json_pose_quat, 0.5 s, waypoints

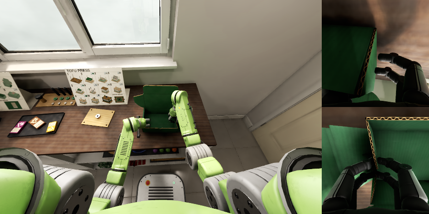R 513 -105 42, 0 0 -100, -2 100 0, 0, tips 19 -3 144, 18 10 141, -18 6 139, -18 -8 139. L 503 130 23, 53 -13 -84, 5 99 -12, 11, tips 19 12 124, 18 -15 127, -18 -16 127, -18 6 127. Base. Head 0 54. Camera 105 0 768, 59 0 -81, 0 -100 0
{"right": {"position": [0.513, -0.105, 0.042], "rotation": [0.001, -0.012, 1.000, 0.001], "gripper": 0.000, "thumb": [0.019, -0.003, 0.144], "index": [0.018, 0.010, 0.141], "middle": [-0.018, 0.006, 0.139], "ring": [-0.018, -0.008, 0.139]}, "left": {"position": [0.503, 0.130, 0.023], "rotation": [0.274, 0.008, 0.959, -0.064], "gripper": 0.011, "thumb": [0.019, 0.012, 0.124], "index": [0.018, -0.015, 0.127], "middle": [-0.018, -0.016, 0.127], "ring": [-0.018, 0.006, 0.127]}, "base": [0.000, 0.000, 0.000], "head": [-0.001, 0.943]}

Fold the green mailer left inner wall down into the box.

{"right": {"position": [0.513, -0.105, 0.039], "rotation": [-0.001, -0.012, 1.000, 0.001], "thumb": [0.019, 0.012, 0.134], "index": [0.018, -0.007, 0.133], "middle": [-0.018, -0.009, 0.131], "ring": [-0.018, 0.008, 0.131]}, "left": {"position": [0.503, 0.128, 0.024], "rotation": [0.274, 0.004, 0.957, -0.093], "gripper": 0.001, "thumb": [0.019, 0.011, 0.124], "index": [0.018, -0.005, 0.122], "middle": [-0.018, -0.006, 0.122], "ring": [-0.018, -0.011, 0.115]}}
